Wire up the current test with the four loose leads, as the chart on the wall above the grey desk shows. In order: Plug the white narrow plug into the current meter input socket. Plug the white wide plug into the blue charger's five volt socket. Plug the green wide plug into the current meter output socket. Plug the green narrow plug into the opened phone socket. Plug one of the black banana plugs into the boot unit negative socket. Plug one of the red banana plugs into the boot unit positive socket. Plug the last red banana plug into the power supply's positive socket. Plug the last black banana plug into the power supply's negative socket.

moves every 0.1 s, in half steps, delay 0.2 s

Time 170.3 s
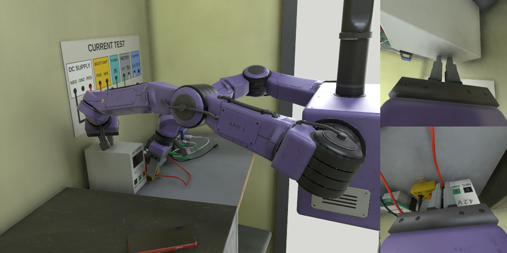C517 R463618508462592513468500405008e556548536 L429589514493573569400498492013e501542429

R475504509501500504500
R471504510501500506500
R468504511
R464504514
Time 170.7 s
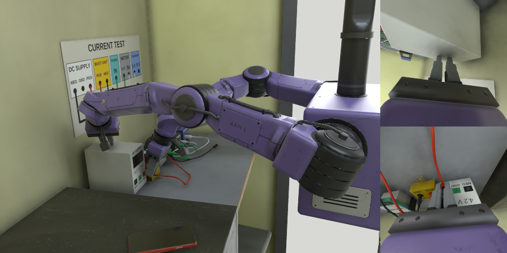C517 R462618508462592513468500405008e555548535 L429589514493572569400498492013e501542429

R462504514502500508500
R460504514
R466504513
hold
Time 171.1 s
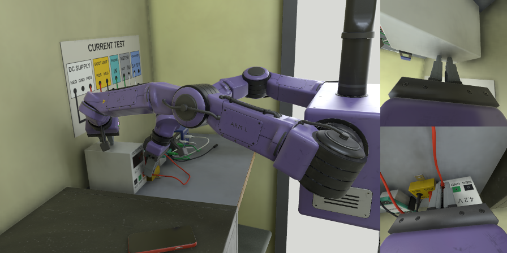C517 R461618508463592513468500405008e554549534 L429589514492572569400497491012e501542429

hold
R481504508501500506500
R493502504500500502510
R496502503500500500509
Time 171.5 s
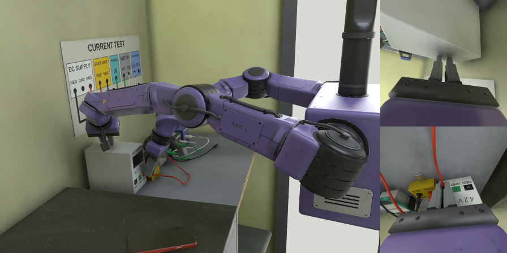C517 R460618508462592513468500405008e554549534 L429589514492571569400497491013e501542429

hold
hold
R495502503
R502478500500502500500
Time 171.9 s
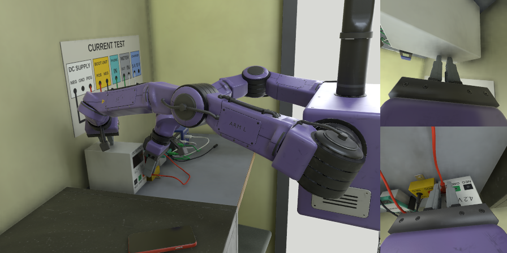C517 R461617508462592513468500405017e555548535 L429589514493572570400498492013e501542429

R512450500500508500500
R520418506500526500500
R523402524500544500507
R536418556500558500500
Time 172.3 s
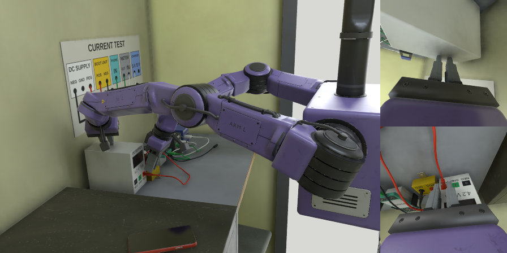C517 R463611508462591514465500406017e556545536 L429589514493572570400499492013e501542429

R553446589502562500500
R566478613502564500500
R574494621500564500500e558482551
R577504623500564500500
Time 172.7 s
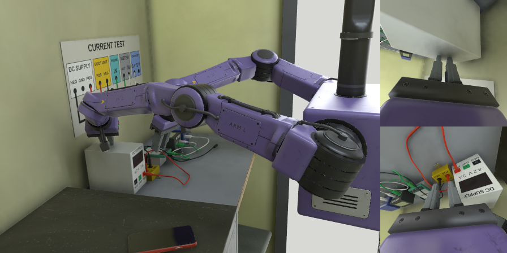C517 R473597520469591528433500426024e564533540 L429589514493571570400499492013e501542429

R577506623502564498500
R576506621502564498500
R578506621502564498500
R578508621502566498500
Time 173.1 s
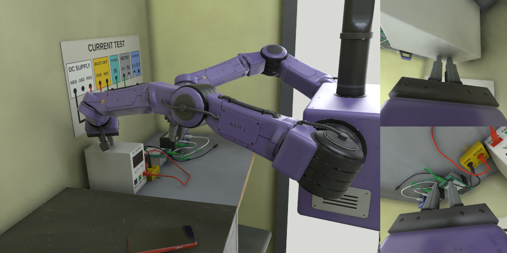C517 R486596539479590537412499453024e572532547 L429589514493572569400498492013e501542429

R580508620502566498500
R578506619502564498500
R578506619502564498500
R578508619504564497500
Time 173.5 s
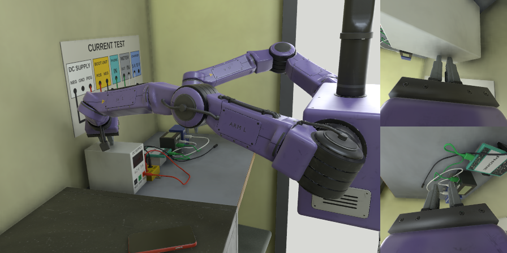C517 R503596561497590543400499495024e584530554 L429589514493572569400498492013e501542429

R579512614504562497500
R574530609502554498500e536522525
R565550599502544498500e534534528
R546576574502528498500
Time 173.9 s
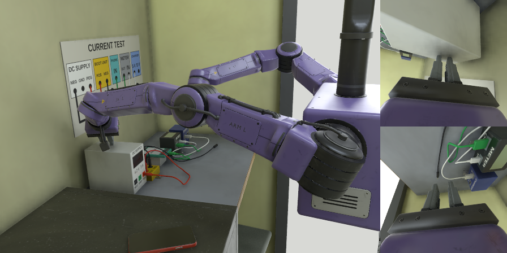C517 R516597579512590543404499528024e589531557 L429589514493572569400498492013e501542429

R526590548
R507588523
R498576511
R493550504
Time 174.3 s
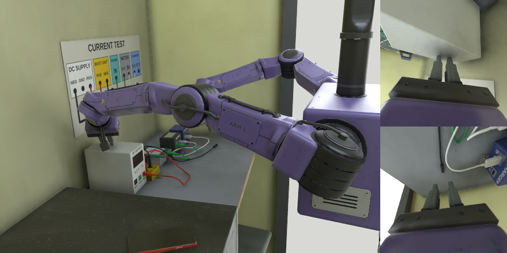C517 R525611591519589541410500543024e593539562 L429589514493572569400498492013e501542429

R492528502
hold
hold
R493504504
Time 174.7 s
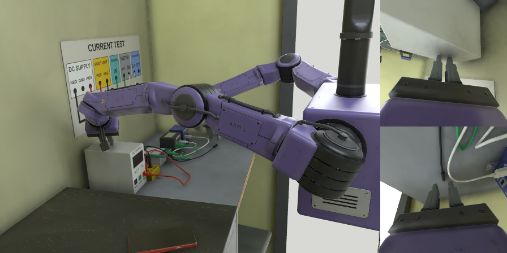C517 R525617591519589541410500543024e593542562 L429589514493572569400498492013e501542429

hold
hold
R491506504
hold
R491506504
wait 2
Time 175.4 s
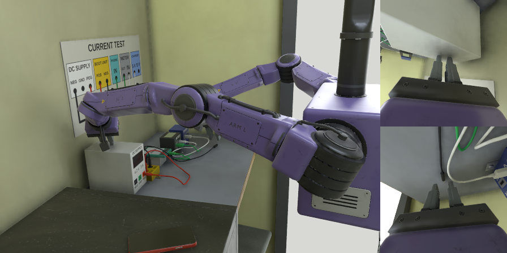C517 R525617591519589541410500543024e592542562 L429589514493572569400498492013e501542429

R493514504
R495524503500502498500 L500550500
R496534503500504498500 L500548500
R496536503500506498500
R495534503 L500546500
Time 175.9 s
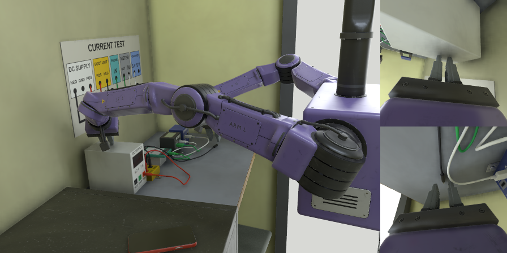C517 R525619591519589541410500543024e592542562 L429589514493572569400498492013e501542429

R495530503
R495526503 L500544500
R495520503 L500542500
R495516503
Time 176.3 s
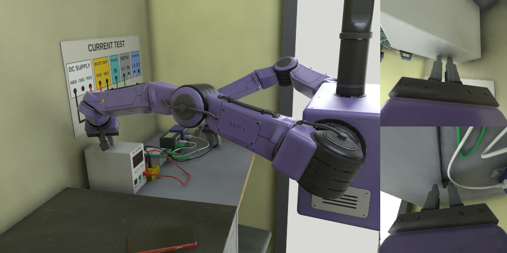C517 R525624591521589540411500545024e591545562 L429589514493572569400499492013e501542429

R494512501
hold
hold
R495506503500502500476
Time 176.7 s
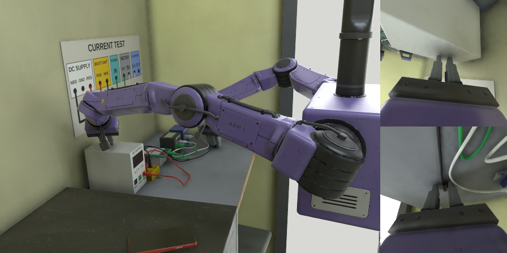C517 R525626591521589540411500545024e590546562 L429589514493572569400499492013e501542429

hold
hold
hold
hold
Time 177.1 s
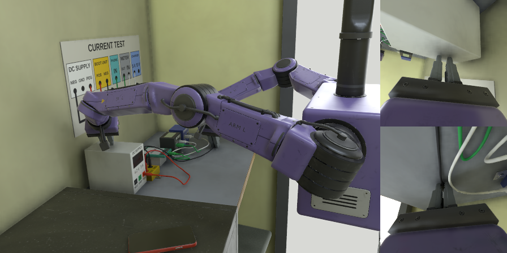C517 R525626591521589540411500546008e590546562 L429589514493572569400499492013e501542429

hold
R504484491500494498500
R516464476500488498500
R536460448498474498500
R552474424498462498500
R546488398500452498500
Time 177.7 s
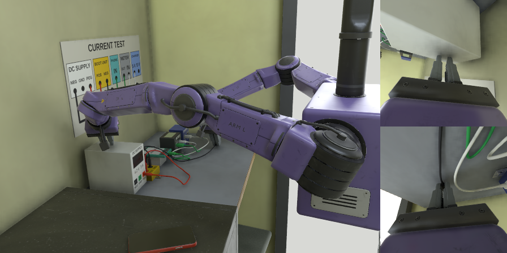C517 R528621587518589542408500540008e596542563 L429589514493572569400499492013e501542429

R529494384500448498500
R503496375500446498500
R483496371498446498500e495486495
R467496370498446498500e469486490
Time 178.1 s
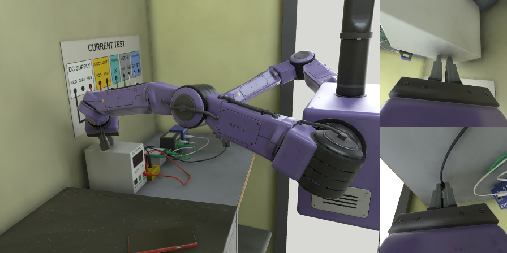C517 R535618571506589545401500514008e606540565 L429589514493572569400499492013e501542429

R457494370498446498500e452484485
R447492372500446498500e439482482
R439490376498446498500
R430484380498446498500
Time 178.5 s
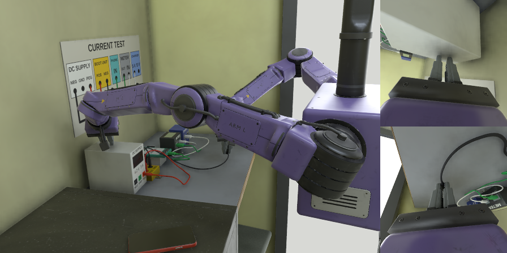C517 R530616545490589545403500477008e600536562 L429589514493572569400499492013e501542429

R421480384498446498500
R414476389498446500500
R406472393498444500500
R403470398498444500500
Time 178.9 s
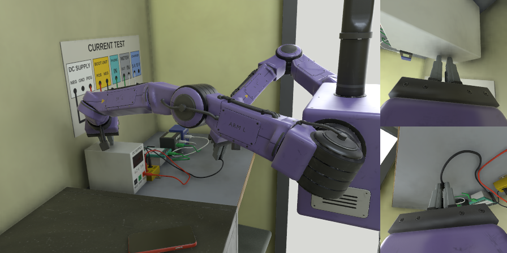C517 R518612524477589539415501447008e586532556 L429589514493572569400499492013e501542429

R401470398498446500500
R398472401498446500500e435502454
R398478411498446500500e440510457
R401498447498450498500e454522473
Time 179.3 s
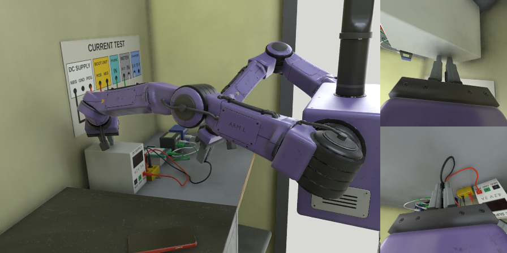C517 R504607508467589531433501425008e577530550 L429589514493572569400499492013e501542429

R410516488500456500500e472532494
R431532522498462500500e490538512
R453534538498470500500
R472528534498480500500
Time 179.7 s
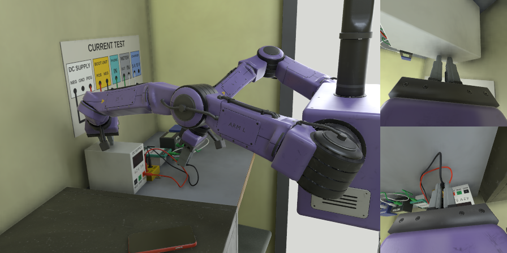C517 R487607500459589519460501408008e568534545 L429589514493572569400499492013e501542429

hold
hold
hold
R494504501
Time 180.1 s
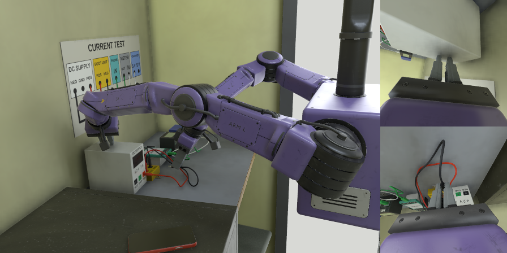C517 R485610504457589514468500405008e570537547 L429589514493572569400499492013e501542429

hold
hold
R494504501
R494504499
hold
R494504501
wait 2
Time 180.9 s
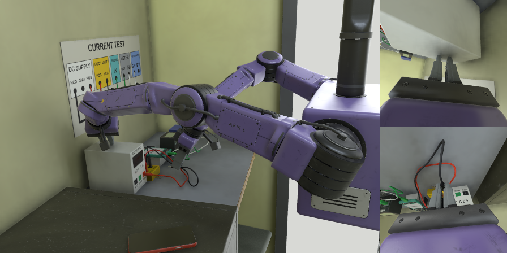C517 R485610504457589515468500405008e569537547 L429589514493572569400499492013e501542429

R485508497
R475512489
R463516479
R454520473
R444524465
